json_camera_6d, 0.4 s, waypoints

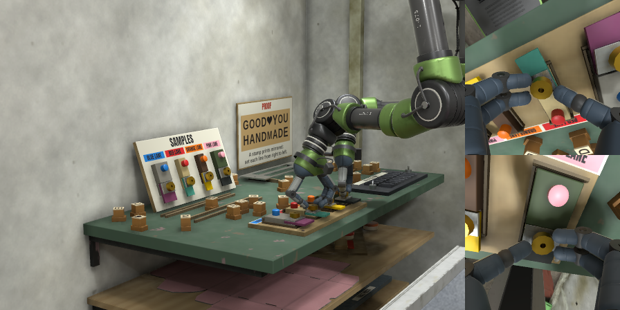R 307 111 1833, 2 98 22, 24 -22 95, 23, tips 0 -21 128, 12 19 130, -12 20 130. L 203 135 1686, 7 98 18, -90 14 -41, 24, tips 0 21 129, 12 -20 131, -12 -20 130. Base. Camera 435, -1 -99 -16
{"right": {"position": [0.307, 0.111, 1.833], "rotation": [-0.970, -0.030, 0.243, 0.244, -0.218, 0.945], "gripper": 0.023, "thumb": [0.000, -0.021, 0.128], "index": [0.012, 0.019, 0.130], "middle": [-0.012, 0.020, 0.130]}, "left": {"position": [0.203, 0.135, 1.686], "rotation": [0.424, 0.138, -0.895, -0.903, 0.139, -0.406], "gripper": 0.024, "thumb": [0.000, 0.021, 0.129], "index": [0.012, -0.020, 0.131], "middle": [-0.012, -0.020, 0.130]}, "base": [0.000, 0.000, 0.000]}

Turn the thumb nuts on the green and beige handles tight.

{"right": {"position": [0.306, 0.111, 1.834], "rotation": [-0.851, 0.090, -0.517, -0.524, -0.178, 0.833], "gripper": 0.021, "thumb": [0.000, -0.022, 0.129], "index": [0.012, 0.016, 0.131], "middle": [-0.012, 0.016, 0.131]}, "left": {"position": [0.202, 0.135, 1.687], "rotation": [0.945, 0.040, -0.326, -0.327, 0.199, -0.924], "gripper": 0.016, "thumb": [0.000, 0.017, 0.130], "index": [0.012, -0.016, 0.131], "middle": [-0.012, -0.016, 0.131]}, "base": [0.000, 0.000, 0.000]}
